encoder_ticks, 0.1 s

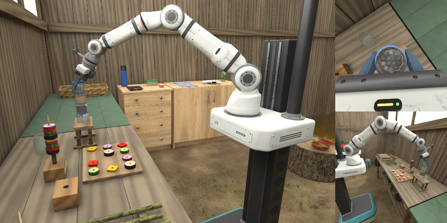R joints 35 47 67 0 32 0, 711 -455 295, 45 -32 -83, -57 -82 0, 61. Torso joints 587. Base. Camera 798 739 483, -42 -86 -27, -90 44 0
2445,2585,2815,2045,2412,2052,61,587,0,0,2048

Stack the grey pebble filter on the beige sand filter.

2445,2585,2815,2043,2412,2052,72,587,0,0,2048
